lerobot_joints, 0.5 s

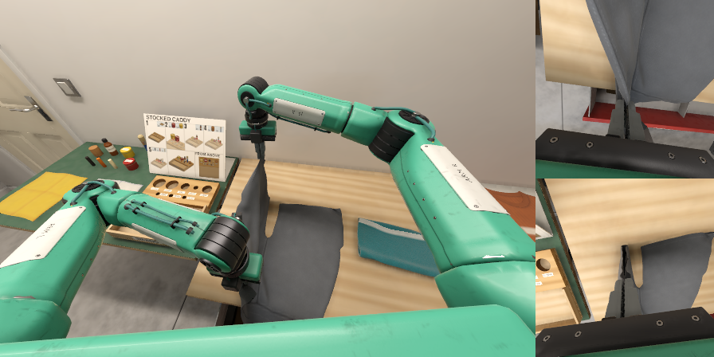R joints 91 13 -84 78 -91 100 77, 640 -12 424, -2 -7 -100, -21 -97 7, 2. L joints 70 24 -88 143 72 -97 -76, 277 49 313, 0 -7 -100, -23 -97 6, 4. Torso joints 676. Base. Camera 137 -4 819, 70 -4 -71, -6 -100 0
{"right_j1.pos": 91.2, "right_j2.pos": 13.4, "right_j3.pos": -84.3, "right_j4.pos": 78.1, "right_j5.pos": -91.0, "right_j6.pos": 99.8, "right_j7.pos": 77.1, "right_grip.pos": 2, "left_j1.pos": 70.5, "left_j2.pos": 24.2, "left_j3.pos": -88.3, "left_j4.pos": 143.0, "left_j5.pos": 72.2, "left_j6.pos": -97.0, "left_j7.pos": -76.4, "left_grip.pos": 4, "t1.pos": 675.9, "forward.pos": 0.0, "left.pos": 0.0, "turn_left.pos": 0.0}

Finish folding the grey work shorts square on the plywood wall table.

{"right_j1.pos": 90.0, "right_j2.pos": 24.2, "right_j3.pos": -81.8, "right_j4.pos": 89.5, "right_j5.pos": -90.0, "right_j6.pos": 97.4, "right_j7.pos": 78.0, "right_grip.pos": 3, "left_j1.pos": 74.2, "left_j2.pos": 11.0, "left_j3.pos": -92.3, "left_j4.pos": 138.0, "left_j5.pos": 74.7, "left_j6.pos": -97.9, "left_j7.pos": -67.8, "left_grip.pos": 4, "t1.pos": 677.5, "forward.pos": 0.0, "left.pos": 0.0, "turn_left.pos": 0.0}
